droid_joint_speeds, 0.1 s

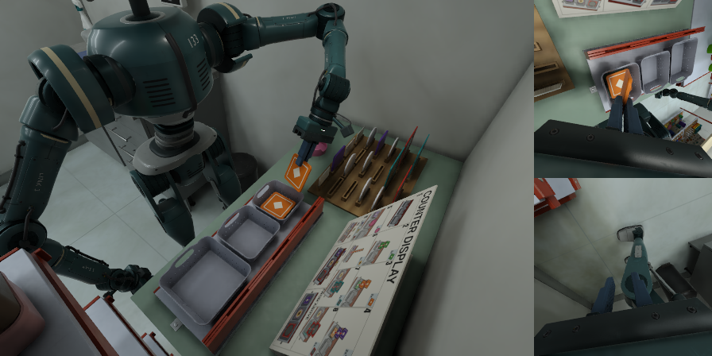R joints 17 51 -104 67 -28 12 -139, 114 -315 565, -7 41 -91, -100 2 8, 30. L joints 97 57 -109 114 -70 57 27, 400 152 1015, -6 -47 -88, -33 -82 46, 5. Torso joints 478. Base. Camera 715 -307 1509, -50 50 -71, 73 68 -3

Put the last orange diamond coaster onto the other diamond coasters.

[0.00, 0.00, 0.00, 0.01, 0.00, -0.01, 0.00, 0.73, -0.07, 0.14, 0.03, 0.30, 0.03, -0.43, 0.62, 1.00, 0.000, 0.000, 0.000, 0.00]
